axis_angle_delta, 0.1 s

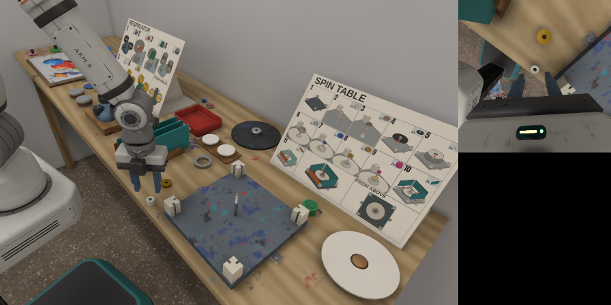R 265 -258 912, -1 0 -100, 54 -84 -1, 42. Base. Camera -61 -725 1443, 66 44 -61, 58 -81 4

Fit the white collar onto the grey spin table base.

position: 0.1 0.0 -1.6; gripper: 3.4
base: 0.0 0.0 0.0
